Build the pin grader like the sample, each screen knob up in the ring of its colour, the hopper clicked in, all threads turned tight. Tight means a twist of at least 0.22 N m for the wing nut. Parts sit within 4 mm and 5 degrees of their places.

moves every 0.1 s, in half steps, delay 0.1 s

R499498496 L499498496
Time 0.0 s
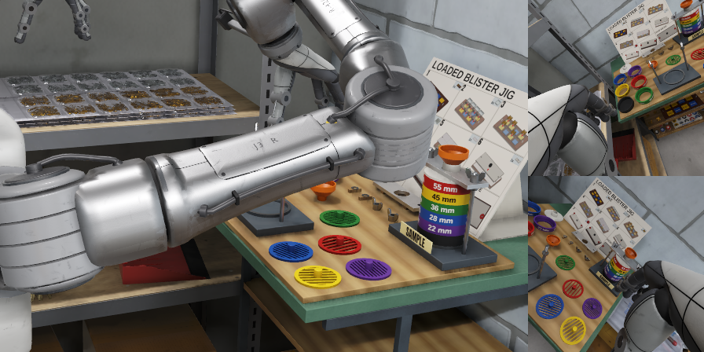C520 R525593575500600499580500560104t509490633i525612635m507613635r489613631e543563484 L412578651500600500420500440104t509510633i525388635m506387635r489387631e330587616

L501508494
L504524491
L506542487
L511558482
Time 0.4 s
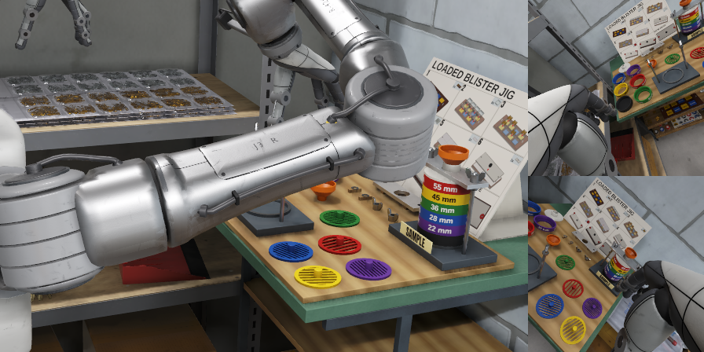C520 R525593575500600499580500560104t509490633i525612635m507613635r489613631e543563484 L413584649500600500420500440104t509510633i525388635m506387635r489387631e329591616

L514574478
L514588476
L515592474
L517590475
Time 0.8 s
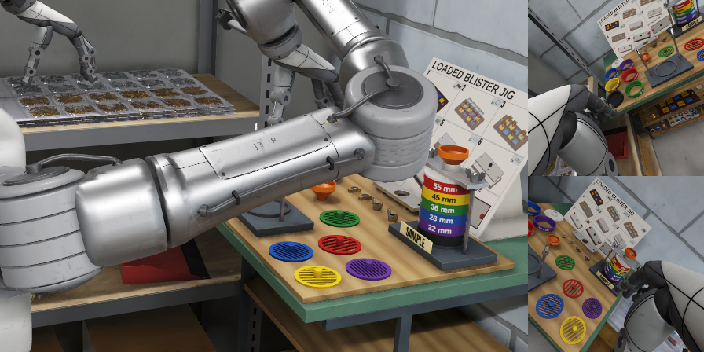C520 R525593575500600499580501560104t509490633i525612635m507613635r489613631e543563484 L416600646500600500420500440104t509510633i525388635m506387635r489387631e328601614

L514582476
L512568480
L509552483
L506536487
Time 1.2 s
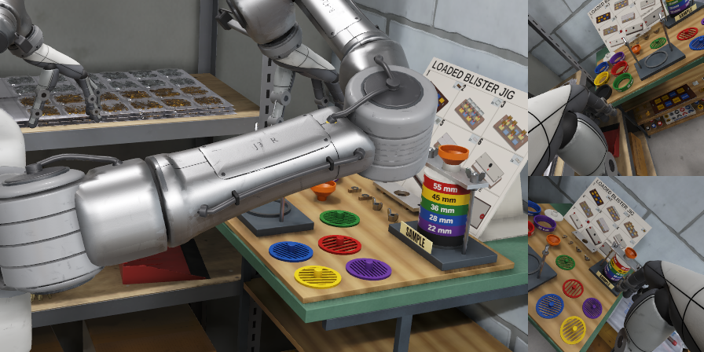C520 R525593575500600499580500560104t509490633i525612635m507613635r489613631e543563484 L419618641500600500420500440104t509510633i525388635m506387635r489387631e325614609

L503520492
L501506496
hold
hold
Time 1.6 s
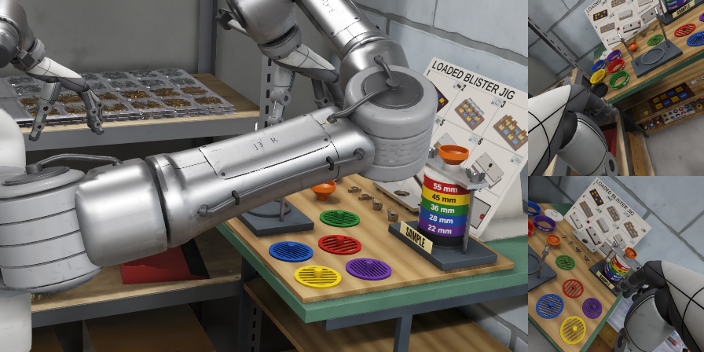C520 R525593575500600499580500560104t509490633i525612635m507613635r489613631e543563484 L420621640500600500420500440104t509510633i525388635m506387635r489387631e325615608

hold
hold
L499496496
L499494494
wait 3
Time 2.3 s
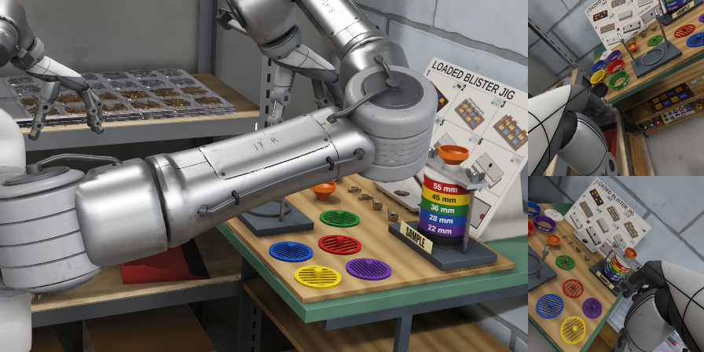C520 R525593575500600499580500560104t509490633i525612635m507613635r489613631e543563484 L420620640500600500420500440104t509510633i525388635m506387635r489387631e325615608

R500500498 L498498498
hold
Re502498502 Le500496498
Re502494500 Le499492496
Re504492501 L501500496e497490493
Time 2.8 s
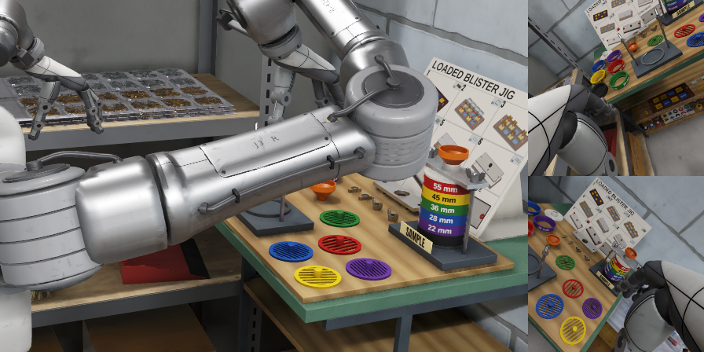C520 R525593575500600499580500560104t509490633i525612635m507613635r489613631e543562484 L420620640500600500420500440104t509510633i525388635m506387635r489387631e325614608

Re504492501 Le497492491
Re504490501 Le498490489
Re504488501 Le498488489
Re504486501 Le498486489
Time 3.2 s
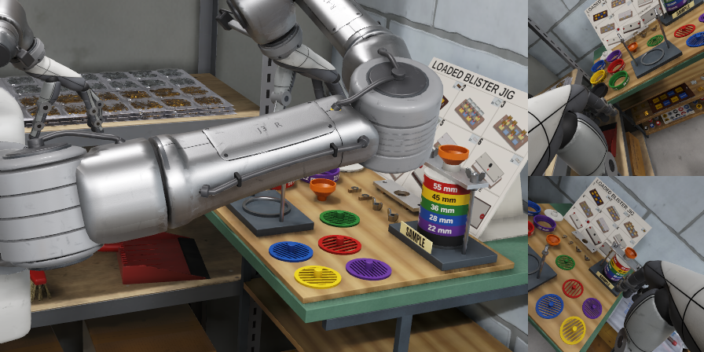C520 R525593575500600499580500560104t509490633i525612635m507613635r489613631e544560483 L420621640500600500420500440104t509510633i525388635m506387635r489387631e324613606

Re504486501 L498498498e498486487
R499500496e504486501 Le497484485
Re504484501 Le497482485
Re502484500 Le499482486
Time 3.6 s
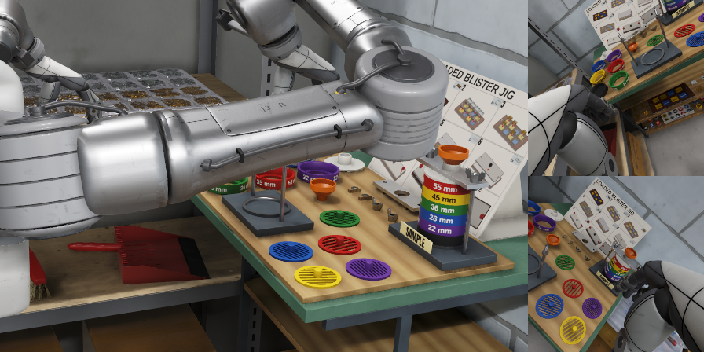C520 R525593575500600499580500560104t509490633i525612635m507613635r489613631e545555483 L420621640500600499420499440104t509510633i525388635m506387635r489387631e323608602

Re502484500 Le501482486
Re502484500 Le501484486
Re502486500 Le501484486
Re502486500 Le501482486
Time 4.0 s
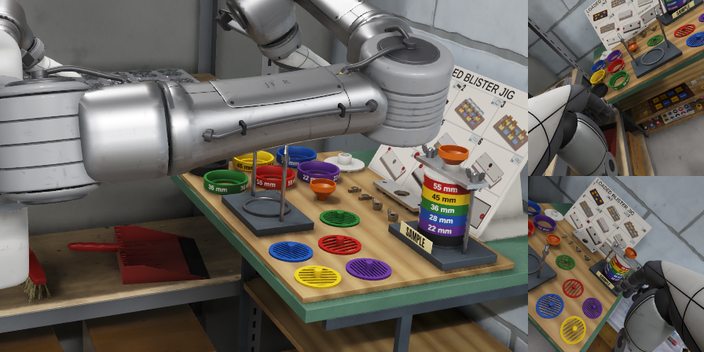C520 R525594575500600499580501560104t509490633i525612635m507613635r489613631e546552483 L420621640500600499420499440104t509510633i525388635m506387635r489387631e322605599

Re502484500 Le501480486
Re500484500 Le503482486
Re500484500 Le503484486
R500496498e500484500 Le503482486
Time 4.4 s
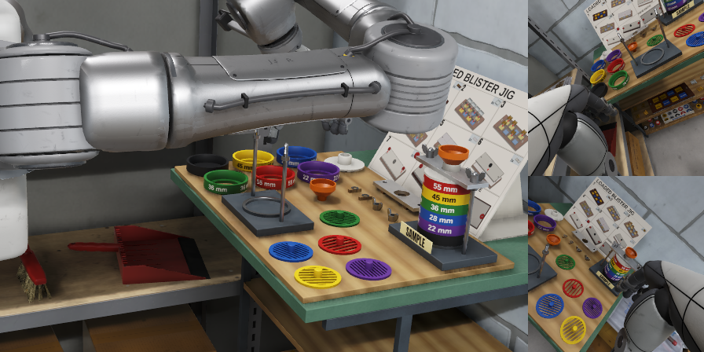C520 R525593575500600499580500560104t509490633i525612635m507613635r489613631e546548482 L420621640500600500420500440104t509510633i525388635m506387635r489387631e322600595

Re500488502 Le502484488
Re500492502 Le503488492
R499498496e500494502 L501496496e505492497
Re500496502 Le504494499
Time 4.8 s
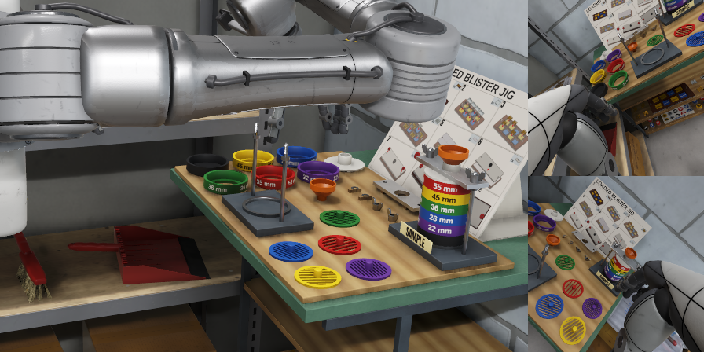C520 R525593575500600499580500560104t509490633i525612635m507613635r489613631e546545482 L420621640500600499420500440104t509510633i525388635m506387635r489387631e322598593

hold
L498496498
hold
hold
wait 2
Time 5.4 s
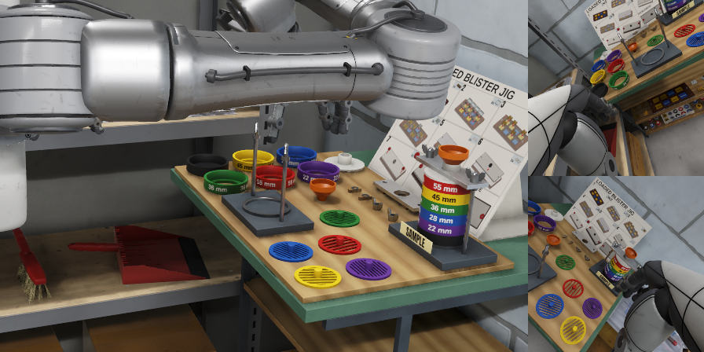C520 R525593575500600499580500560104t509490633i525612635m507613635r489613631e546545482 L420620640500600500420500440104t509510633i525388635m506387635r489387631e322597592

B505502502
B513505504
B521509507
R503502505 B530513511
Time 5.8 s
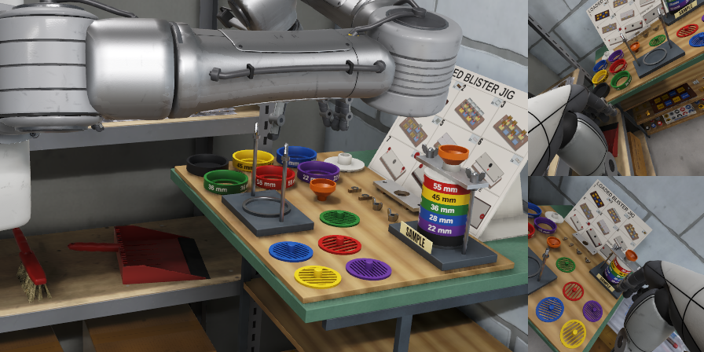C520 R526593580500600500579500561104t509490633i525612635m507613635r489613631e549545489 L420620644500600500421500439104t509510633i525388635m506387635r489387631e324597596

B537516514
B543518515
B548520517
B552522519
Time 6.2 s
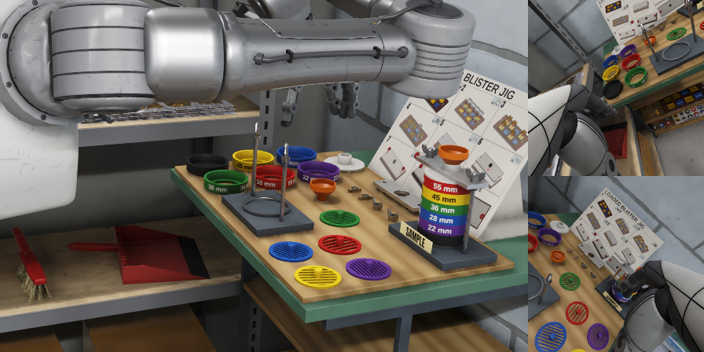C520 R531593604500600499576500565104t509490633i525612635m507613635r489613631e558545513 L423620663500600500424500436104t509510633i525388635m506387635r489387631e328597609

B553523519
B553523519
B552523519
B550522518
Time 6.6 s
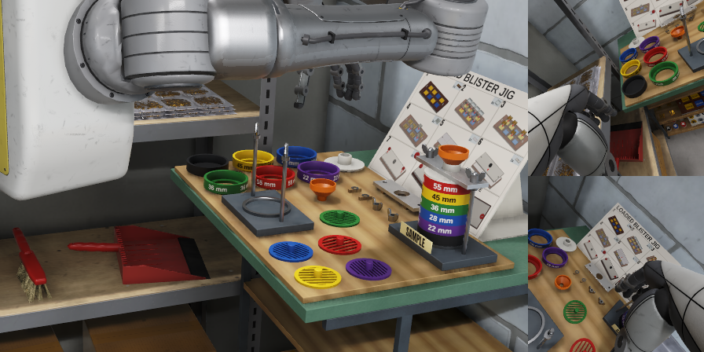C520 R536593633500600499572501569104t509490633i525612635m507613635r489613631e568545544 L424621686500600499427500431104t509510633i525388635m506387635r489387631e333597627

B545519516
B539516514
B533514512
B525511509
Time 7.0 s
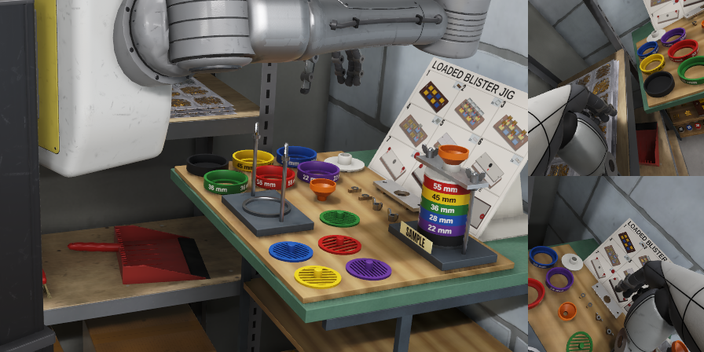C520 R539593655500600499569501572104t509490633i525612635m507613635r489613631e575545567 L425620703500600499431500428104t509510633i525388635m506387635r489387631e336597640

B516507506
B508503503
hold
hold
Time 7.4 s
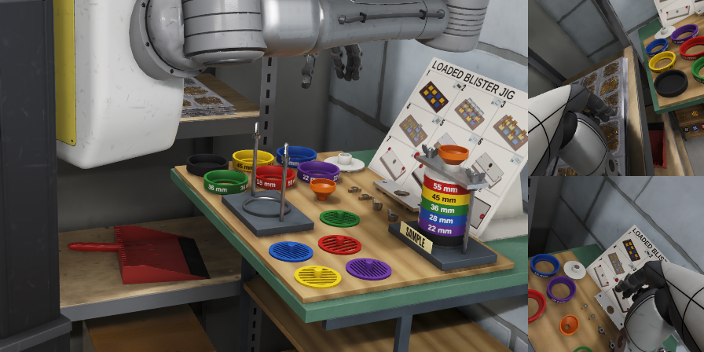C520 R539593661500600499568501573104t509490633i525612635m507613635r489613631e576545573 L424620707500600499431500427104t509510633i525388635m506387635r489387631e336597643

hold
hold
hold
hold
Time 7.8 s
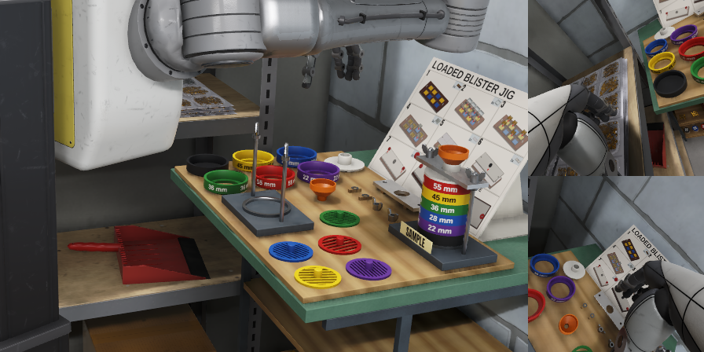C520 R539593661500600499569501573104t509490633i525612635m507613635r489613631e576545573 L424620707500600499431500427104t509510633i525388635m506387635r489387631e336597643

hold
hold
hold
Ri498500500m499486499r500495501
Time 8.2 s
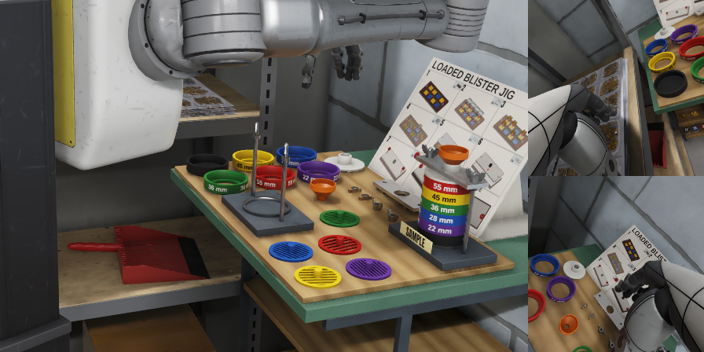C520 R539593661500600499569500573104t509490633i525612635m507613635r489613631e576545573 L424620707500600500431500427104t509510633i525388635m506387635r489387631e336597643

Ri495500500m498458489r499471498
Ri493500500m499440463r499437474
Ri494500499m501452449r501438447
Rm502477458r505465447
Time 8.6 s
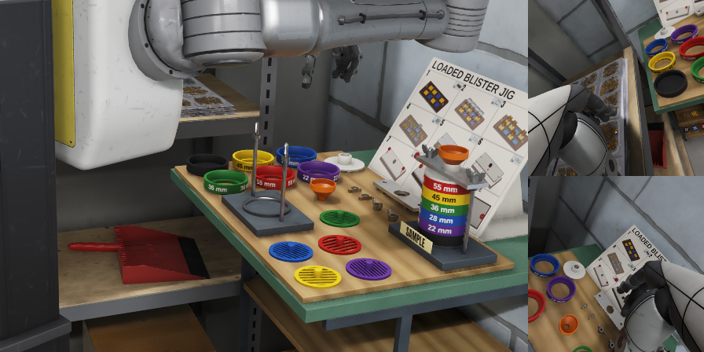C520 R539593661500600499569501573079t509490633i519612635m505559612r483563619e576545573 L424620707500600499431500427104t509510633i525388635m506387635r489387631e336597643

Rm501495480r503493468
Rm501499494r499499490
Rr500499495
R501502492t500505501i499500500 L507496497t500499500i500501500m500501500r500501500
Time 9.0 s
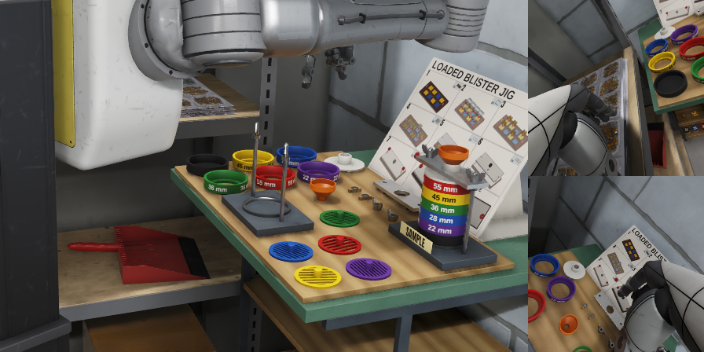C520 R539593661500600499569500573071t509490633i517608636m507547581r489543574e576545573 L424620707500600500431500427104t509510633i525388635m506387635r489387631e336597643

R506512481t501508501i499497500r500500497 L521494498
R510522465500502500500t502510501i500493500 L539490499500498500500
R517532450500504500500t502510500i500491500 L557486500500494500500
R521542439500508500500t502509499i500491499 L573482499500490500500
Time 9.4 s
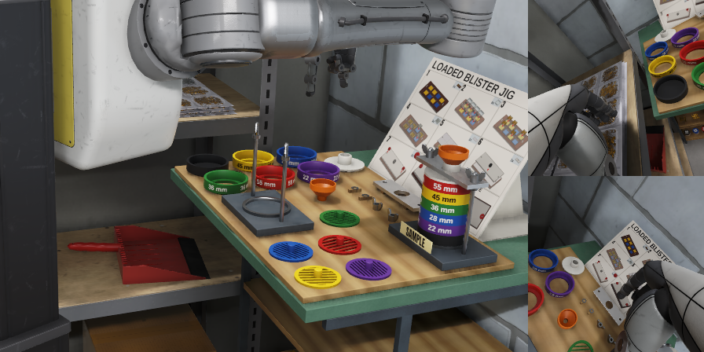C520 R540597656500600499569500572059t510499634i516602636m507547581r489543571e578546570 L430619707500600499432500426104t509509633i525389635m506388635r489388631e339598647

R523550427500512500500t502509500i500491500 L586478499500486500500
R524554421500514500500t502509500i500490500 L593478501502484500500
R525556417500516500500t502510500i500490500 L597478501502482500500
R525558417500516500500t502510500i500490500e519538440 L600478500500480498500
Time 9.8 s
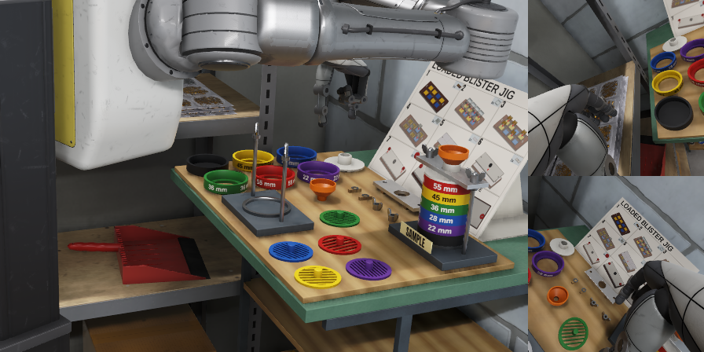C520 R546610638500600500577500564039t512512634i516588636m507547581r489543571e584553556 L452615708499600500442499418104t509509633i525389635m506388635r489388631e360601664

R525556417500518502500t502510500i500490499 L600484500500478498500
R525558417500518502500t501509501i500489500 L600496500502478500500
R525558417498518500500t501507500i500489500 L595518501502478500500
R525558419498518500500t501507500i500496500 L583540501500480498500
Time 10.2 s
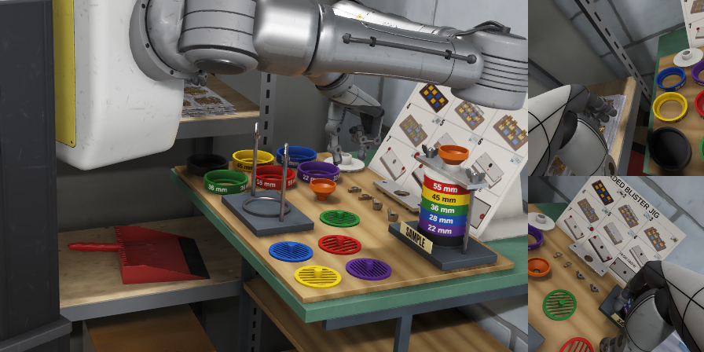C520 R552623621500600500584500554022t514523634i516575636m507547580r489543571e588560542 L473615709499600500457500410104t509509633i525389635m506388635r489388631e385605673

R525556419500516500500t501503500i500495500 L563566499500480498500
R523558421500514500500t501503500 L541582497502482498500
R522558425500514500500t501504500 L521590498502484500500
R520558433498512500500t501508498i501492498m500500499r500500499 L507588497500488500500
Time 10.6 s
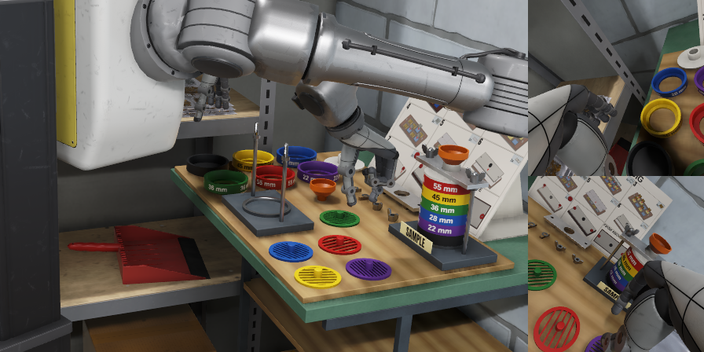C520 R557636604499600501590500543015t515528634i517571636m507547580r489543571e589566527 L484631709499600500470500405104t509509633i525389635m506388635r489388631e395613669

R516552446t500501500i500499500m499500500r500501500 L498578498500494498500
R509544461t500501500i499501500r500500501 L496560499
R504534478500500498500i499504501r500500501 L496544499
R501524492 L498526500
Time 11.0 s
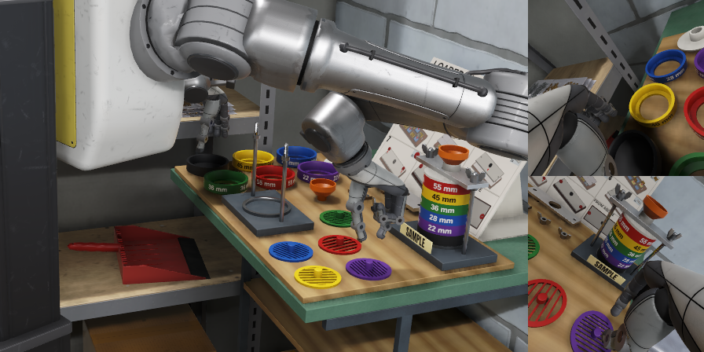C520 R560646595500600500591500541011t515531634i516569635m506547580r489543572e588569519 L484645709500600500473500404104t509509633i525389635m506388635r489388631e394618663

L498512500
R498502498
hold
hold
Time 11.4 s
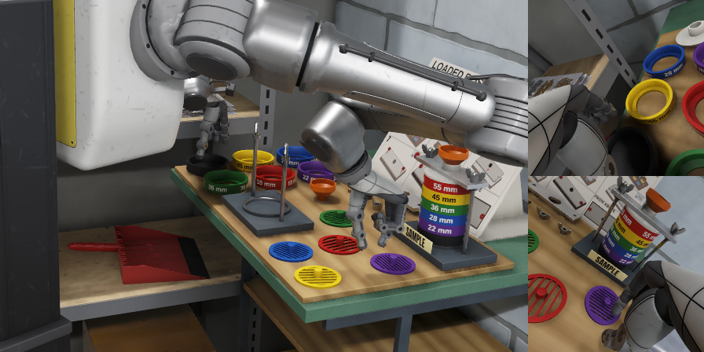C520 R560648595500600500591500541011t515531634i516570636m506547581r489543572e588570519 L484647709500600500473500404104t509509633i525389635m506388635r489388631e394619663

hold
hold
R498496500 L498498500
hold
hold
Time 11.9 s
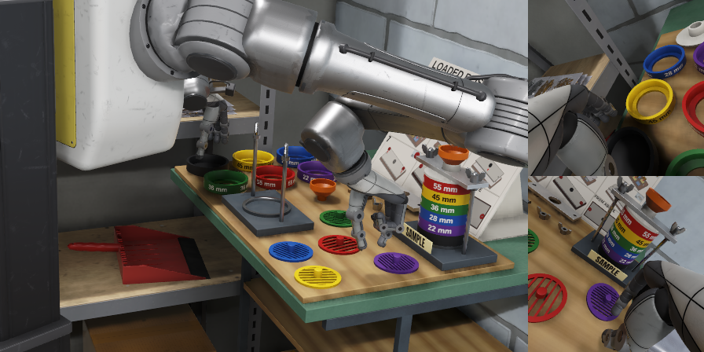C520 R560647595500600500591500541011t515531634i516570636m506547581r489543572e588570519 L484647709500600500473500404104t509509633i525389635m506388635r489388631e394619663

hold
R513500506 L496510499
R527504517 L496524499
R540508526 L496532499e497504495
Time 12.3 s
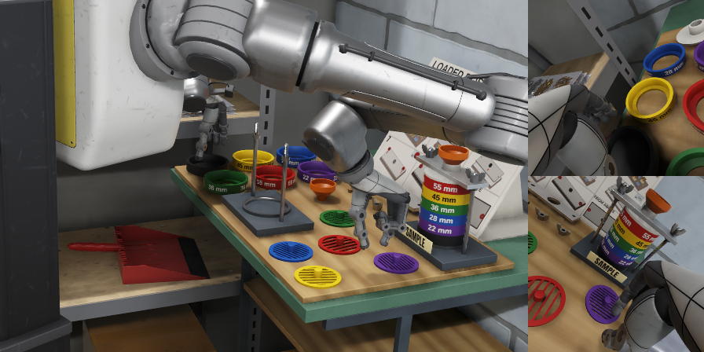C520 R563648597500600500591500541011t515531634i516570636m506547581r489543572e588570519 L484650709500600500473500404104t509509633i525389635m506388635r489388631e393619662

R546516529 L498532500e499504496
R542526526 L498528498e501504494
R533532520 L498520498
R519530509 L498508498
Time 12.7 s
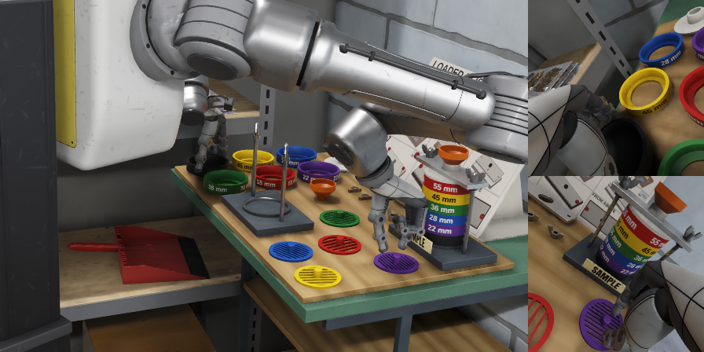C520 R572654603500600500591500541011t515531634i516570636m506547581r489543572e588571520 L484656709500600500473500404104t509509633i525389635m506388635r489388631e392620661

R506524501
R500514498
L498498500
hold
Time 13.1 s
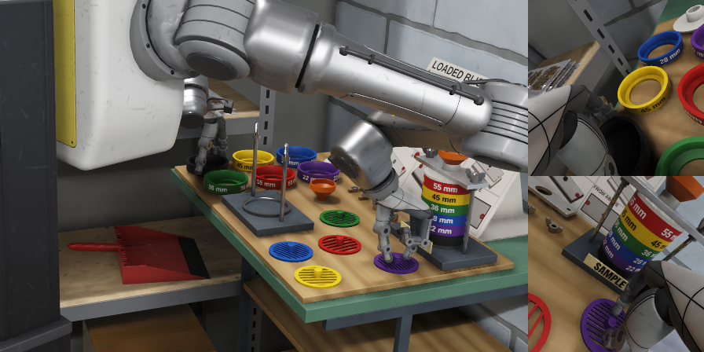C520 R573657603500600500591500541011t515531634i516570636m506547581r489543572e587573521 L484656709500600500473500404104t509509633i525389635m506388635r489388631e392620660

hold
Rt500501500i500498500 Lt501496501i500504501m500502500r500502500
Rt501504500i501494500 Lt501493501i500507501m500505500r500505500
Lm500505500r500505500
Rt501504500i501494500 Lt501496500i500504500m500505500r500505500
R498498500t500503500i500494500 Lt501497500i500503500m500505500r500505500
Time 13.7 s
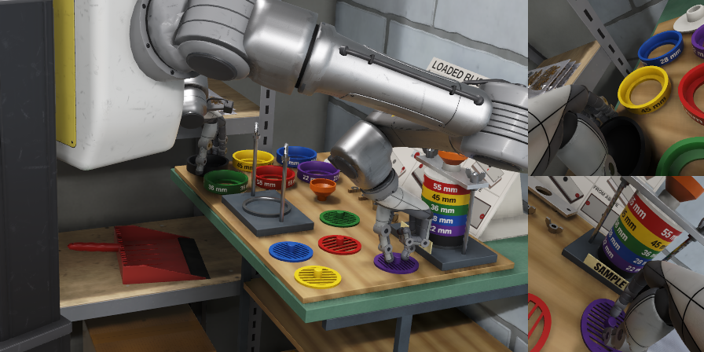C520 R573657603500600500591500541005t516534634i517565636m506547580r489543572e587572520 L484656709500600500473500404092t510502634i525395636m506393635r489392631e392620660

Rt500503500i500494500 Lt501497500i500503500m500505500r500505500
Rt500501500i500497499 Lt500501500i500504500m500500501r500505500
Rt501508497i502491496m501500498r500500498 Lt500495501i500501500m500501500r500504500
Rt501515495i502486494m501500496r500500497 Lt500488501i500503500m500503500
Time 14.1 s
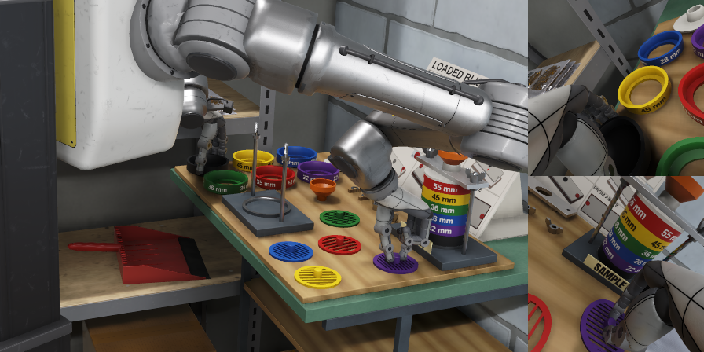C520 R573657603500600500591500541003t516535634i517562636m506547580r489543572e587572521 L484656709500600500473500404090t510503634i525398636m506395635r489398631e392620660

Rt502517494i503484494r500500497 Lt501480501i499506501m500505500
R496496497t501517495m500500497r500500497 L498494498t500481501i499508501m500505500r500503500
R493480495t501516495m500500497r500500497 L500480498t500482501i499510501m500507500
R487462492t501516495m500500497r500500497 L503460496t500483501
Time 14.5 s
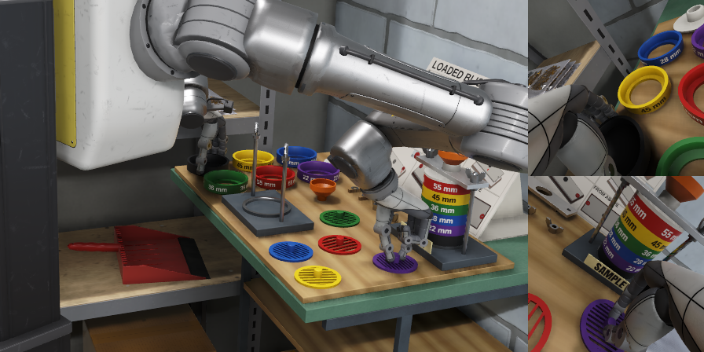C520 R573657603500600500591500541001t516537634i518561636m507547576r489544568e588572520 L484656709500600500473500404087t510500634i525397636m506395635r489399631e392620661

R476444487t501515495i502484493m500500497r500500497 L516440491500502500500t500483501r500504501
R465432481t501515495m500500497r500501497 L533432484500506502500t500482500
R454422473t501515495m500500497r500501497 L562438473500510502500t500482500
R447414470t501516495m500500497r500501497 L584452462500514500500t500482501r500503500e577488522
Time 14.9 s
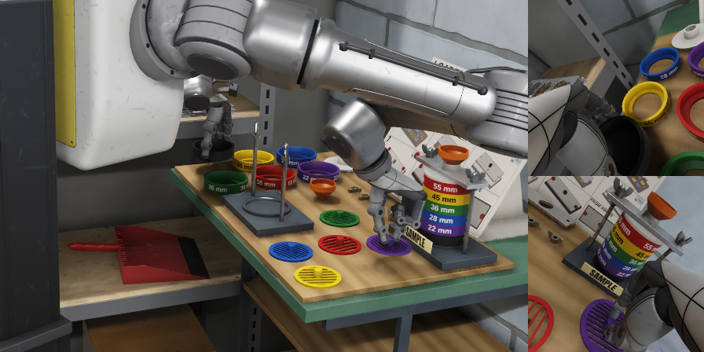C520 R567644600500600500591499541001t516537634i519561635m507547572r489544564e589565519 L489643707500600500470500405087t510500634i525398636m506396635r488399632e400618665

R445410470t501516495m500500497 L597470457500516500500t500482501r500502500e585490515
R443410469t501516495m500501497r500501498 L600482455500516500500t500482501e586492506
R441412469t501516495 L600492455500518500500t500482501i500509501r500503500e586492499
R441414469t502516495r500501499 L600496453500518498500t500482501e584490495
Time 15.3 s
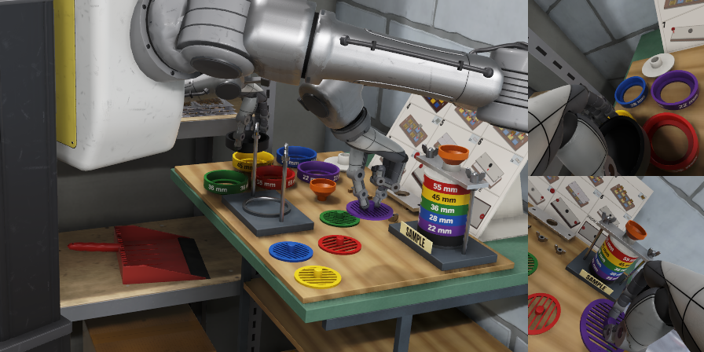C520 R555625594500600501591499541001t516537634i519561635m507548569r489545561e591557522 L510638698499600500459500409087t510500634i525398636m506396635r488399631e419616666

R448426474t502516495r500501499e503454537 L598498451500518498500t500482501e581490492
R453442479t502516495e502430547 L594498444500520498500t499482501e577490488
R457468490500496502500t502516495e493378570 L581498433500520498500t499482501e568494482
R473486491498498502500t502516495e480334576 L567498423500518498500t499482501r501503500e557498478
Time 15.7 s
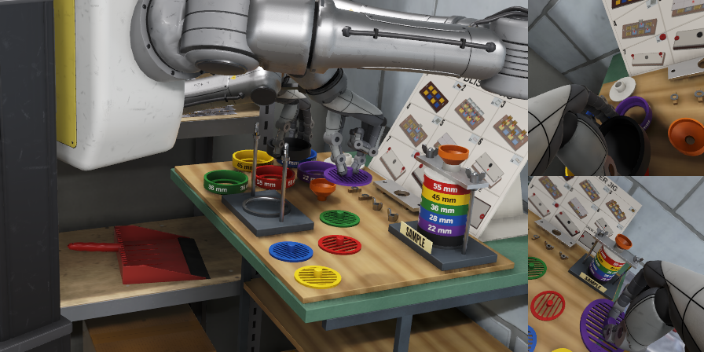C520 R545611589500600501591499542001t516537634i519561635m507548568r489546560e591541533 L532638686499600500446500416087t510500634i525398636m506396635r488399631e435614664

R492492490496504501500t502516495e479374547 L541498410500518498500t499482500
Re489446514 L512496401500518498500t499482500
L471498401498516500500t499482500
R498498498 L438500414498514500500t499482501i499509501
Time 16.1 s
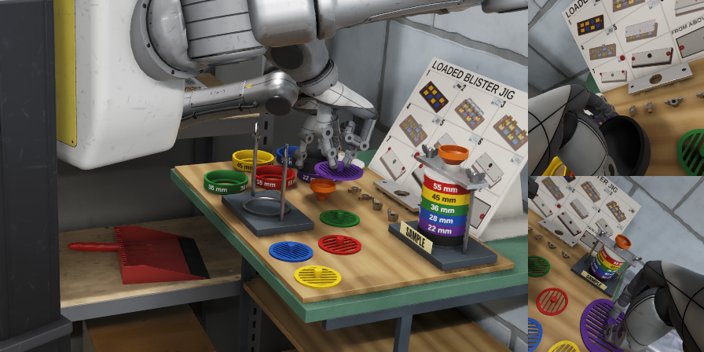C520 R543610587500600500591500541001t516537634i519561635m507548568r489546560e588525539 L539638666500600501435501424087t510500634i525398636m507396635r489399631e438618658

L418504428498514500500t499482501
L409510439500512500500t499482501e428528491
L423526454t499482501
L445540468498502502500t499482501
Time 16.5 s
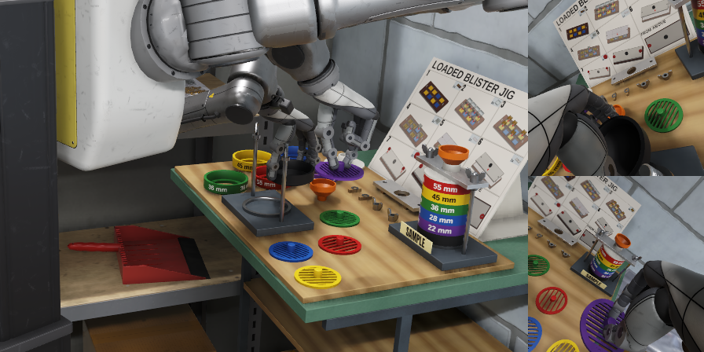C520 R543610587500600500591500541001t516537634i519561635m507548568r489546560e588524539 L522639651501600501429502430087t510500634i525398636m507396635r489399631e424625655

L469540480t499482501
L487534494t499482501
L496520499t499482501
Lt499482501
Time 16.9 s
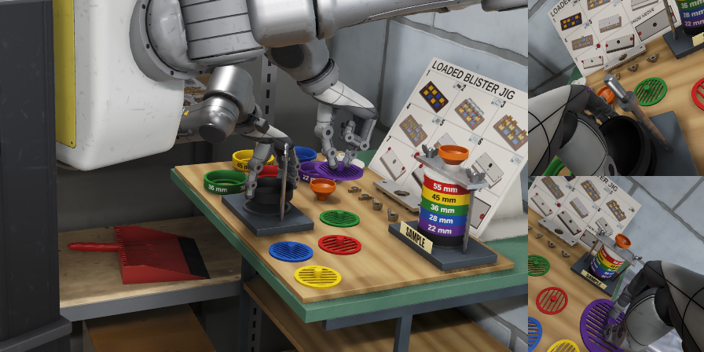C520 R543610587500600500591500541001t516537634i519561635m507548568r489546560e588524539 L517648648500600500428500430087t510500634i525398636m507396635r489399631e418627652

Lt499482501r500503500
Lt499482500
Lt499482500
Lt499482500
L496500499t499482501
L494502499t499482501
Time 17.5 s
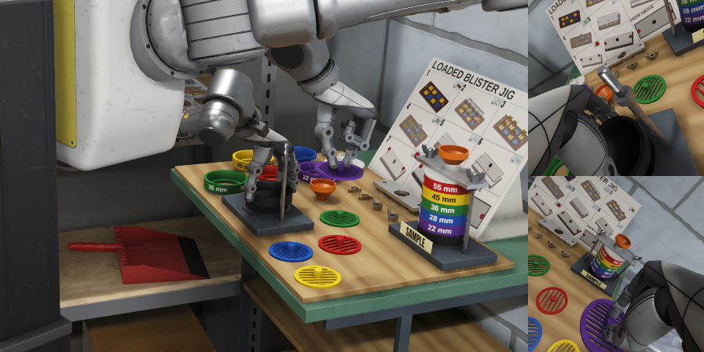C520 R543610587500600500591500541001t516537634i519561635m507548568r489546560e588524539 L516648648500600500428500430087t510500634i525398636m507396635r489399631e418628652

L494506499t499482501
L496510499t499482501
L498512500t499482501
Ri501485494 L498510500t499482501
